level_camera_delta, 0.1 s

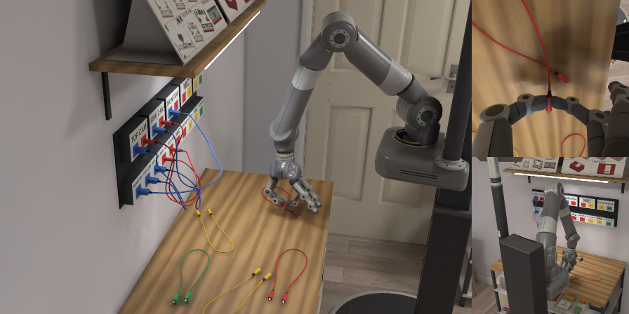R 190 1018 1768, 7 99 -10, 92 -10 -38, 3, tips 0 -16 158, 30 111 168, 0 10 160, -30 114 166. Base. Camera 1852, 0 42 91, 100 -1 0

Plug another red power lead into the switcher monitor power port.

R482513501500500500497t500510494i500498501m500485491r500496503 B500500500
